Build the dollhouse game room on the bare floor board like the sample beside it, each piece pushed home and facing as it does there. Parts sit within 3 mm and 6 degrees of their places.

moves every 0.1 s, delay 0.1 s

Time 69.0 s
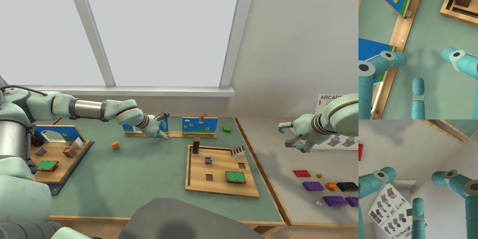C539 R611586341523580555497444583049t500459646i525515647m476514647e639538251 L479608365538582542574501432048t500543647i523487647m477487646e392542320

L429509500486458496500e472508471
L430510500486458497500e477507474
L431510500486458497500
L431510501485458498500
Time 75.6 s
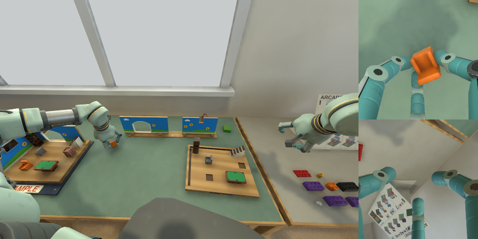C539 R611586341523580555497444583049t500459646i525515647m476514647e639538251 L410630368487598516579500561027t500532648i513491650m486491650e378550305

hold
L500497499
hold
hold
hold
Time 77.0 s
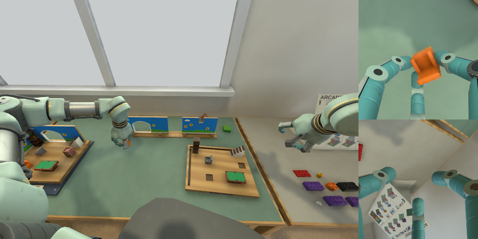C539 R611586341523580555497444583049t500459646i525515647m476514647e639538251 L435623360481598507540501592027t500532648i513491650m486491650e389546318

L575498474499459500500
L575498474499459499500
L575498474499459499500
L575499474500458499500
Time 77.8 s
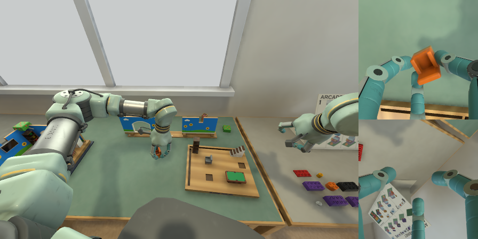C539 R611586341523580555497444583049t500459646i525515647m476514647e638537251 L481623344483598490455502590027t500532648i513491650m486491650e422553338

L574500474499459499500
L574500475500459499500
L573501475500459499500
L572501475500460499500
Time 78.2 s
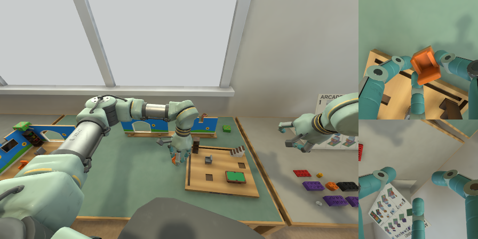C539 R611586341523580555497444583049t500459646i525515647m476514647e638537251 L504623336489598483422503563027t500532648i513491650m486491650e440560341

L569501475500461499500
L563502477500466499500
L555504480501472499500
L543509484501481499500
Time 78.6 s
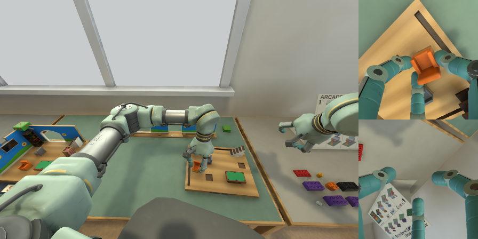C539 R611586341523580555497444583049t500459646i525515647m476514647e638537251 L526624329497598480404503526027t500532648i513491650m486491650e457568341

L531512488
L518511493
hold
hold
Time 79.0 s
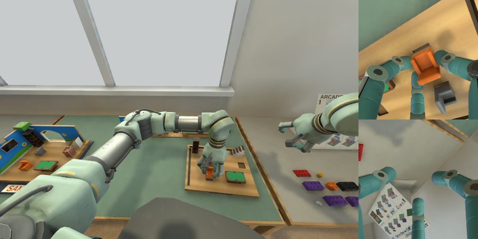C539 R611586341523580555497444583049t500459646i525515647m476514647e638537251 L538627325501598481401503510027t500532648i513491650m486491650e467573338

hold
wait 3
L497499500
hold
hold
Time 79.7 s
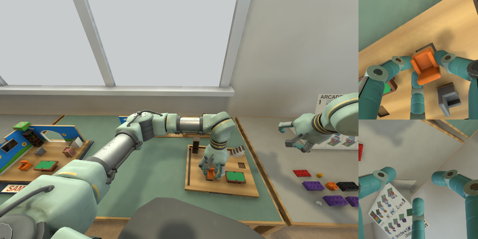C539 R611586341523580555497444583049t500459646i525515647m476514647e638537251 L539628325501598481401503510027t500532648i513491650m486491650e467574338

L498499499
hold
hold
L498501499500500499500
L498503499500501498500
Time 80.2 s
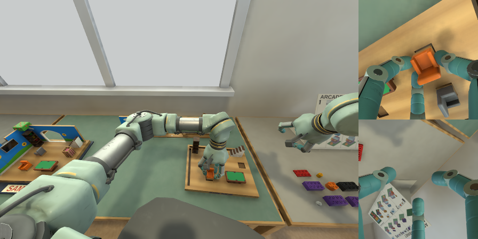C539 R611586341523580555497444583049t500459646i525515647m476514647e638537251 L538628325502598481401503510027t500532648i513491650m486491650e467574338

L498505499
L498505499
L499505499
L499505499
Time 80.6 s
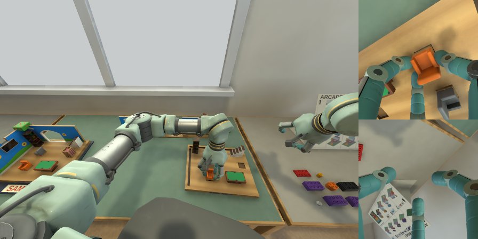C539 R611586341523580555497444583049t500459646i525515647m476514647e638537251 L538630325503598481401505511027t500532648i513491650m486491650e466575338

L499506499
L499507499
L499506499
hold
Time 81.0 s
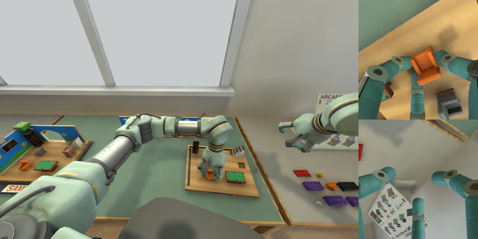C539 R611586341523580555497444583049t500459646i525515647m476514647e638537251 L538632325503598481401505511027t500532648i513491650m486491650e466577338

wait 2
Lt500507500i503498500m497498500
hold
Lt500507500
Lt500508500i503499500m497498500
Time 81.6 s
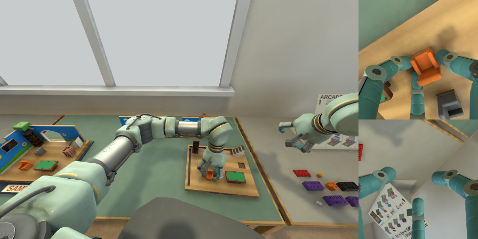C539 R611586341523580555497444583049t500459646i525515647m476514647e638537251 L538633325503598481401505511032t500536648i514489650m485490650e466577338

Lt500504500i504498500m497499500
Li505498501m497499500
Lt500499500i504497501m496499500
Lm495497501
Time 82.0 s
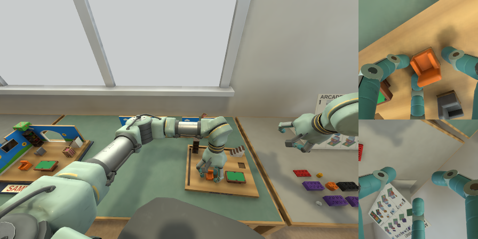C539 R611586341523580555497444583049t500459646i525515647m476514647e638537251 L538633325503598481401505511041t500542648i518487650m483489649e466577337

Lm494496501
Lm493495502
Li501500500m493495502
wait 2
Lm495498502
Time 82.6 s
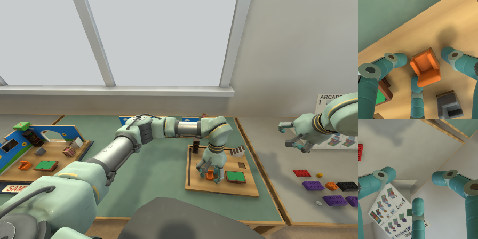C539 R611586341523580555497444583049t500459646i525515647m476514647e638537251 L538633325503598481401505511046t500542648i521486651m479486650e466577338

Lm496499501
Lm497501501
hold
Lm498502501
Lm498502502
L499497499
L499488500
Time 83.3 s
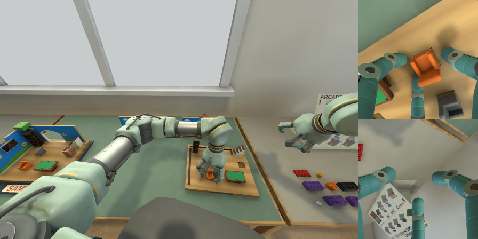C539 R611586341523580555497444583049t500459646i525515647m476514647e638537251 L538632325503598481401505511046t500542648i521486651m478486650e466577338

L499478501500501500500m497500501
L498464504502502498500m499499499
L495458507504504497500i502500498m499498498
L486460512509508494500t500500499i503500497m498498497
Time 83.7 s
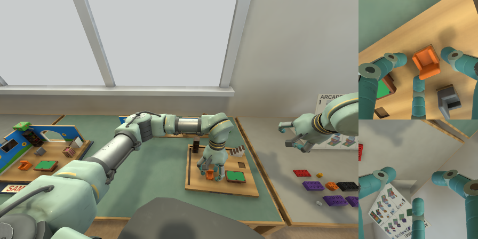C539 R611586341523580555497444583049t500459646i525515647m476514647e638537251 L538628325503598481401506512047t500542648i521486651m476487652e466574338

L476468518513512491500i504500497m498499497
L467476523516515490500i503500498m500500497
L461482527517517490500m500500498
L458484529517518491500
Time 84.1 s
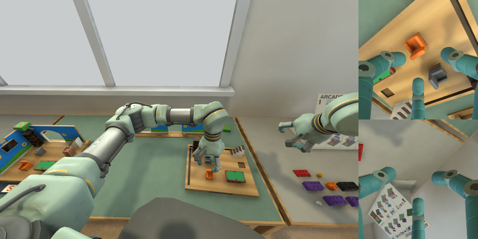C539 R611586341522580555497444583049t500459646i525515647m476514647e638537251 L533617330510599492403511522049t500542647i524486647m475486648e457566341

L457486530517519491500
L455486531517520492500
L454486532516520493500
L452486534516521494500
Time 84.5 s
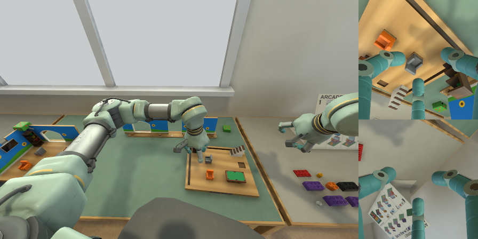C539 R611586341522580555497444583049t500459646i525515647m476514647e638537251 L521613340519598507411515543049t500542647i524486647m476486647e440562341

L450486536515521495500
L448486537515522496500
L447485538514522497500
L446485540513523499500
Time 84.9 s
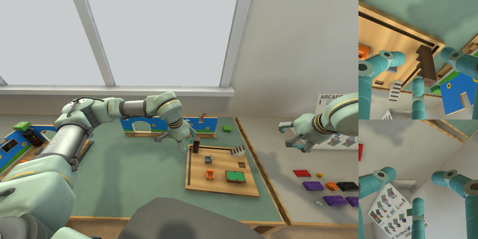C539 R611586341523580555497444583049t500459646i525515647m476514647e638537251 L507609351528595517424511564049t500542647i524486647m476486647e420560337

L445484541512524500500
L443484543510525500500
L442484543509525501500
L441485544507526502500
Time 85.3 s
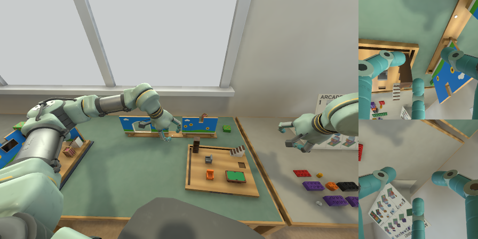C539 R611586341523580555497444583049t500459646i525515647m476514647e639538251 L490604364534592521443502582049t500542647i524486647m476486647e404557329

L442485544505526502500
L443485544503527503500
L444485544501527503500
L446486542499527503500
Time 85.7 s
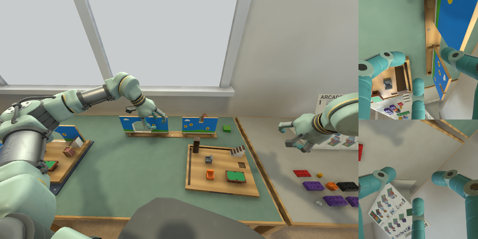C539 R611586341523580555497444583049t500459646i525515647m476514647e639538251 L473600378538591517467496594049t500542647i524486647m476486647e396554324

L450487539497525503500
L456490535496522502500
L463493530497517502500
L472500523498511501500
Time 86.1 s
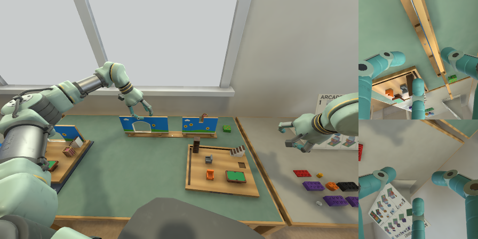C539 R611586341523580555497444583049t500459646i525515647m476514647e639537251 L457597390538592504493499600049t500542647i524486647m476486647e400549326

L480505516
L488506509
L494504504
hold
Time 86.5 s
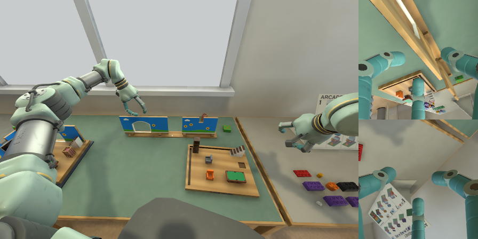C539 R611586341523580555497444583049t500459646i525515647m476514647e639537250 L449598397538593498502501600049t500542647i524486647m476486647e406548330

hold
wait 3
L501498498
L502498497
hold
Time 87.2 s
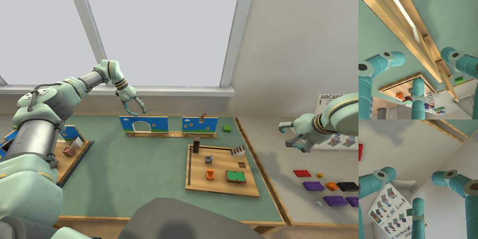C539 R611586341523580555497444583049t500459646i525515647m476514647e639537251 L449598397537593499503500600049t500542647i524486647m476486647e406548330

hold
hold
Lt500496500i505497500m495497500
Lt500482501i506496500m494496500
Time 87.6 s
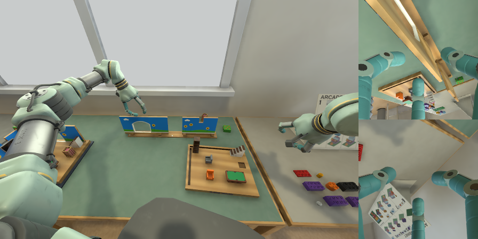C539 R611586341523580555497444583049t500459646i525515647m476514647e639537251 L449598397537593499502500600049t500542647i525486647m475486647e406548330

Lm494497500
Lt500483500
Lt500491499
hold
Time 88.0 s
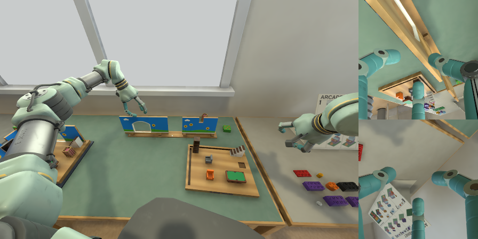C539 R611586341523580555497444583049t500459646i525515647m476514647e639537251 L449598397537593499502500600046t500522647i530482647m469483647e406548330

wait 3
L502505499
L504513499
L506521499
L507525499
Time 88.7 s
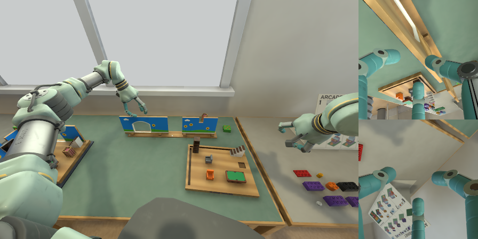C539 R611586341523580555497444583049t500459646i525515647m476514647e639537251 L450599397537593499502500600044t500519647i530482647m469482647e406549330

L507524499
L506522499
L505518499
L504514499
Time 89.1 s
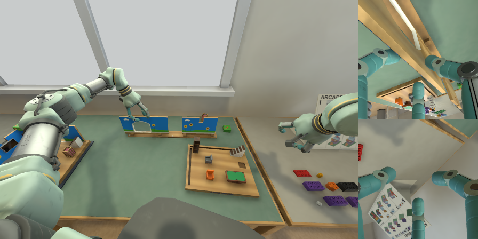C539 R611586341523580555497444583049t500459646i525515647m476514647e639537250 L452607397537593499503500600044t500519647i530482647m469482647e407553331

L503509499
hold
hold
hold
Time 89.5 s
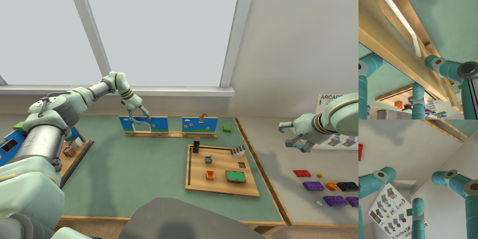C539 R611586341523580555497444583049t500459646i525515647m476514647e639537250 L453611397537593499503500600044t500519647i530482647m469482647e408555331

L500498498501501500500
hold
hold
L500498499500500500500
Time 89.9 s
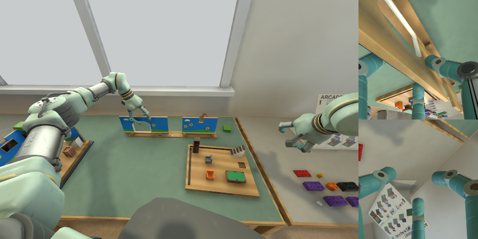C539 R611586341523580555497444583049t500459646i525515647m476514647e639537251 L453612397537593499503500600044t500519647i530482647m469482647e407555331

hold
L500498499
hold
Lt500491500i491505500m508504500
Lt500485497i492505501m509505501
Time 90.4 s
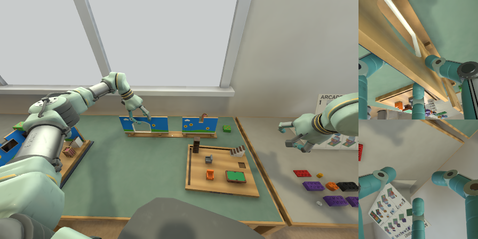C539 R611586341523580555497444583049t500459646i525515647m476514647e639537250 L453611398537593499503500600044t500519647i530482647m469482647e408555331

Lt500484495i491505500m509505500
Lt500488495i491505499m510505499
Lt500485492i490507498m510506498
Lt500482491i491509498m509508499
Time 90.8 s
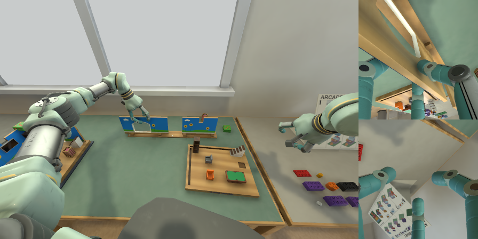C539 R611586341523580555497444583049t500459646i525515647m476514647e639537250 L453611398537593499503500600024t500507645i522485648m477485648e407555331

Li494509498m505508499
Lt500485492i496510498m502509499
Li497510498
Lm501510498
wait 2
L500492498
